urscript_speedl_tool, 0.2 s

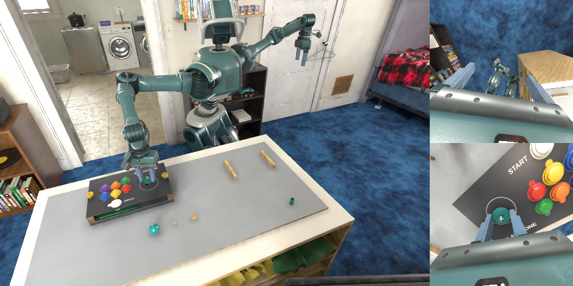R -275 622 641, 0 100 -1, -100 0 6, 36. L 485 405 1362, 0 100 0, -2 0 -100, 110. Base. Camera 1573, -1 58 81, 100 2 0

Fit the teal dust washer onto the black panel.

speedl(in_tool([0.000, 0.000, 0.026, 0.00, 0.00, 0.00]), a=5) # right
rq_move(254) # right
speedl(in_tool([0.000, 0.000, 0.000, 0.00, 0.00, 0.00]), a=5) # left
rq_move(0) # left
set_base([0.000, 0.000, 0.00])
